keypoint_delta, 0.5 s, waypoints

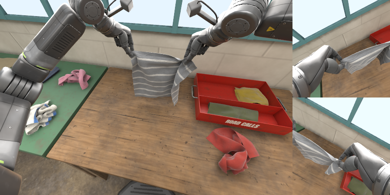R 154 258 421, -28 96 5, 13 -1 99, 0, tips 14 39 123, 17 53 125, 6 45 63, -10 43 56, -22 42 51. L -64 259 470, 27 96 -6, -22 0 -98, 0, tips 16 -41 123, 16 -55 124, 7 -45 63, -10 -43 56, -22 -42 51. Base. Head 4 46. Camera 1375, 0 75 66, 100 0 0

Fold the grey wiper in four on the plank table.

R489504515533506491526506491t504519492i504482492m500500500r500500500l500500500 L498511512511497500511496500t502484493i503515493m500500500r500500500l500500500 B500500500 E500500
